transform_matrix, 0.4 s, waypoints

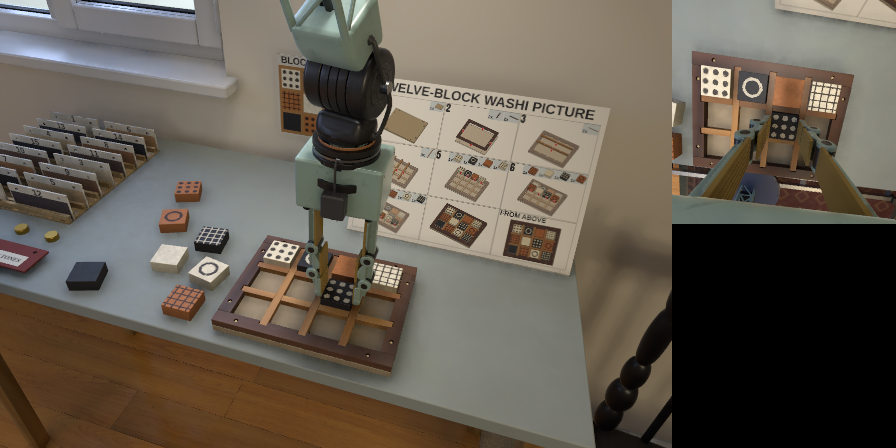R 755 -176 54, 0 0 -100, 0 -100 0, 49. Camera 193 -326 614, 77 22 -60, 30 -96 3
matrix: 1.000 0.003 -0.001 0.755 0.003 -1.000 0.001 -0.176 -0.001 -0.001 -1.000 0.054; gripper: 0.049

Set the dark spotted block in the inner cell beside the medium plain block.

matrix: 1.000 0.003 -0.002 0.755 0.003 -1.000 0.000 -0.176 -0.002 0.000 -1.000 0.054; gripper: 0.064
